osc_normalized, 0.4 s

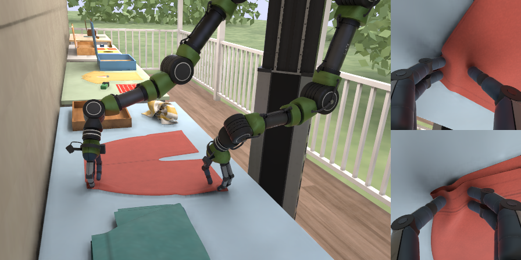R 583 -510 19, 0 0 -100, -89 -46 0, 32, tips 0 -24 146, 12 25 147, -12 25 147. L 399 -122 18, 0 0 -100, -30 -95 0, 34, tips 0 27 145, 12 -23 146, -12 -26 146. Base. Camera 1416 225 598, -87 -37 -34, -41 91 4

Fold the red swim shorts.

[-0.026, -0.015, -0.003, 0.000, 0.000, 0.000, 0.74, 0.000, 0.038, 0.000, 0.000, -0.028, 0.000, 0.000, -0.032, 0.000, -0.012, -0.034, -0.001, 0.000, 0.000, 0.000, 0.64, 0.000, -0.026, 0.002, 0.000, 0.033, 0.000, 0.000, 0.018, 0.002, 0.000, 0.000, 0.000]
